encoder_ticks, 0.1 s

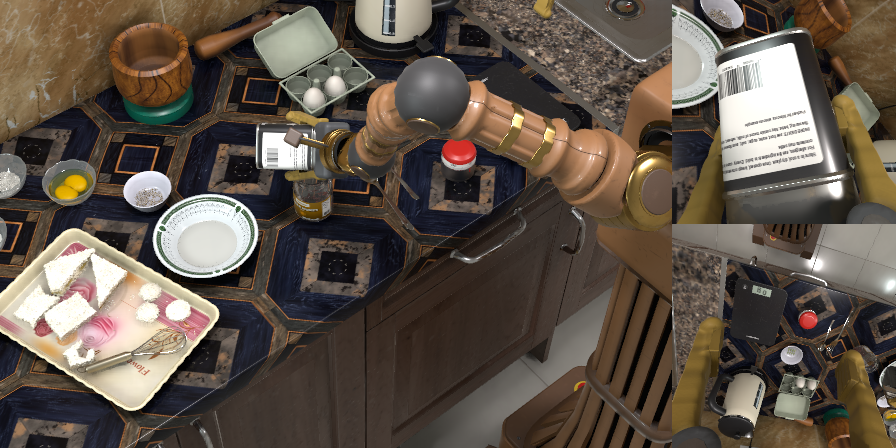R joints 139 5 75 88 138 86 -105, 363 42 428, 0 0 -100, 0 100 0, 100. L joints 141 39 -9 114 -16 33 -142, 545 443 196, 82 10 -56, 53 -46 71, 81. Torso joints 545. Camera -494 1120 1570, 50 -36 -79, -61 -79 -2
3631,2108,2906,3052,3622,3023,848,100,3650,2495,1941,3345,1865,2428,436,81,545

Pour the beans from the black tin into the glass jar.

3632,2108,2906,3053,3622,3023,848,100,3734,2549,1915,3321,1830,2212,470,66,545
